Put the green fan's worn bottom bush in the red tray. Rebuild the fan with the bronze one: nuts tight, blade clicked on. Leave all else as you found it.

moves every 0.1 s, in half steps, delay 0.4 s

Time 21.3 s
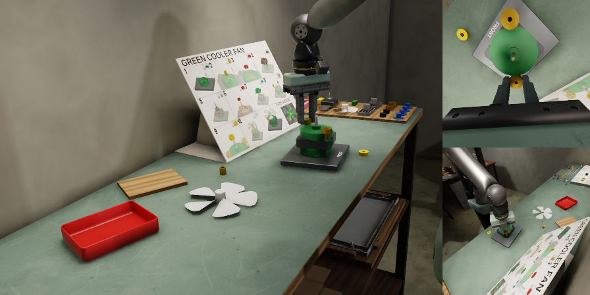C519 R552581523500600500405500468022e616475478

R500500500500608500500
R502498501500608500500
R502500501500606500500
R500500500500606500500
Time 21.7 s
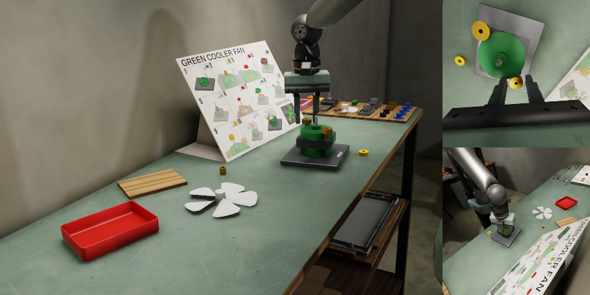C519 R552581522500600500402500522033e612473474

R498500499500608500500
R500500500500608500500
R502500501500606500500
R500500500500606500500
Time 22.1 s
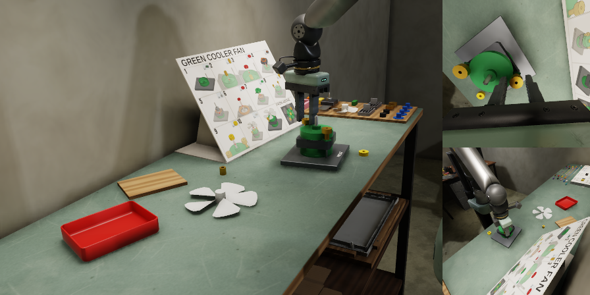C519 R552581523500600500450500587033e606471470

R500500500500608500500
R500500500500608500500
R500500500500608500500e487500490
R500500500500606500500
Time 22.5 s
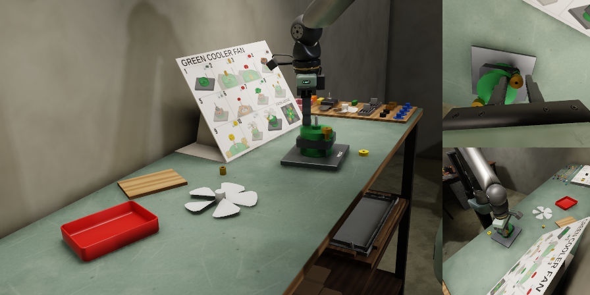C519 R552581523500600500529500596033e601470466

R502500501500606500500
R498498499500606500500
R498498499500608500500
R500500500500608500500
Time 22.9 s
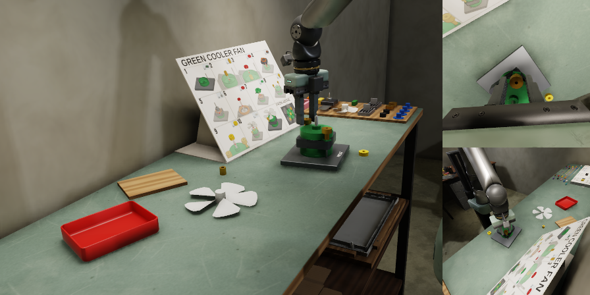C519 R552581522500600500590500543033e597470463

R500502500500606500500
R500500500500606500500
R500500500500606500500
R500500500500608500500
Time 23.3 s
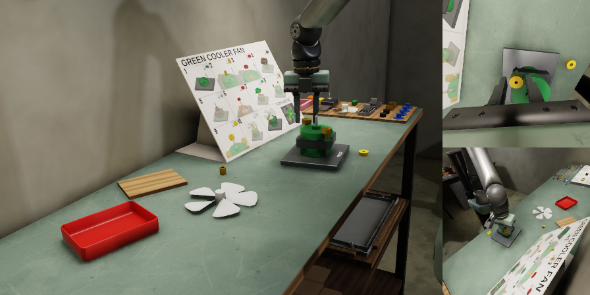C519 R552580522500600500593500463033e593470460

R500500500500608500500
R500500500500606500500
R500502500500606500500
R500500500501600498500
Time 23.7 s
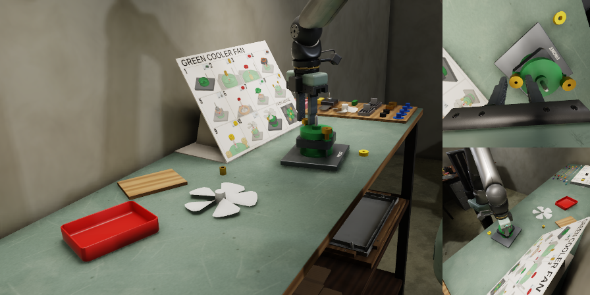C519 R552581522500600500537500407033e588471457

R500500500501562498500
R500500500500520500500
hold
hold
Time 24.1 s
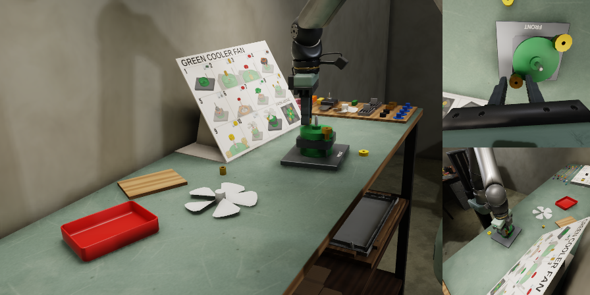C519 R552581523500600500457499410033e583472454

R500500500500500500467
hold
hold
hold
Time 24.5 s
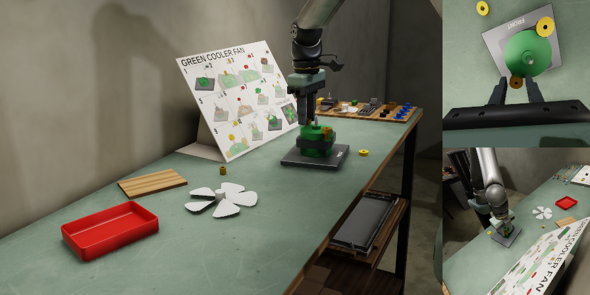C519 R552581522500600500434500425033e581472453

R500500500500492500500
R500500500500454500500
R500500500500414500500e526494515
R500500500500396500500
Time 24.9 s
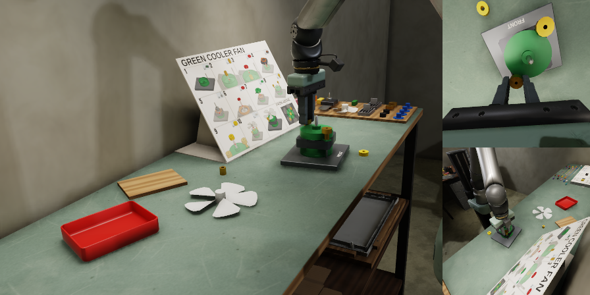C519 R552581523500600500433500425023e581472453

R500500500500392500500
R500500500500392500500
R500500500500392500500
R500500500500392500500
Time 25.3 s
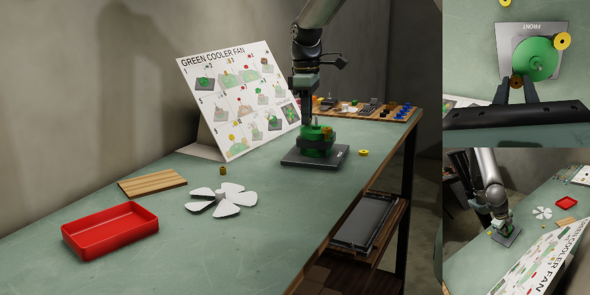C519 R552581523500600500472500404023e584472454

R500500500500392500500
R500500500500394500500
R500500500500394500500
R500500500500392500500
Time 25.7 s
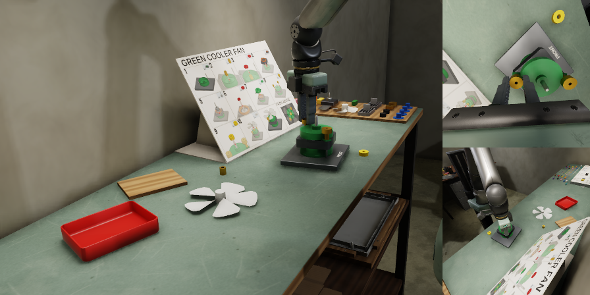C519 R552581523500600500552500414023e589471458

R500500500500392500500
R500500500500394500500
R500500500500394500500
R500500500500392500500
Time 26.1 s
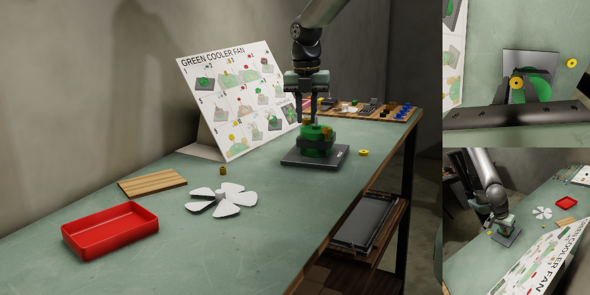C519 R552581523500600500598500480023e593470460

R500500500500392500500e524502521
R500500500500392500500
R500500500500392500500
R500500500500394500500
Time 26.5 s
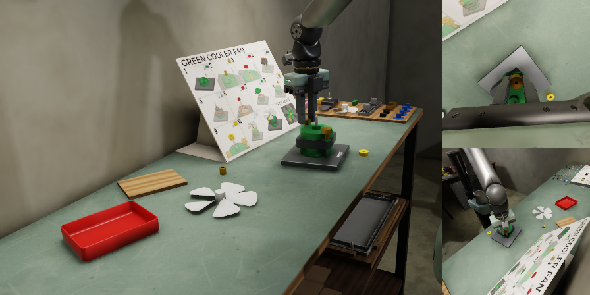C519 R552580523500600500582500558023e597470463

R500500500500394500500
R500500500500392500500
R500500500500392500500
R500500500500392500500
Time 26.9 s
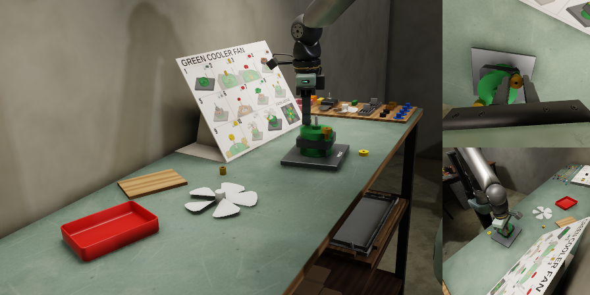C519 R552580523500600500513500599023e603471467

R500500500500394500500
R500500500500394500500
R500500500500392500500
R500500500500392500500
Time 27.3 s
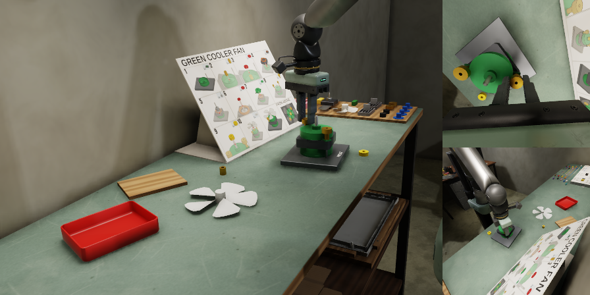C519 R552580523500600500436500577023e607472470

R500500500500400500500e528512523
R500500500500440500500
R500500500500480500500
hold
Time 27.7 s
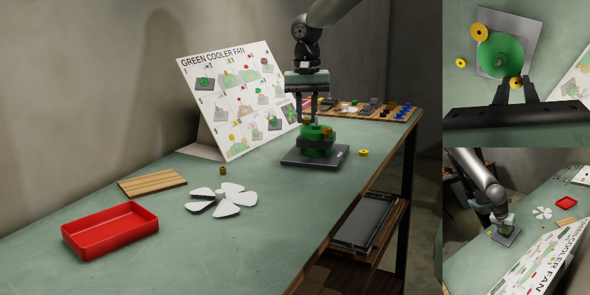C519 R552580523500600500400500505023e612473474

hold
R500500500500546500510
R500500500500592500500
R500500500500606500500
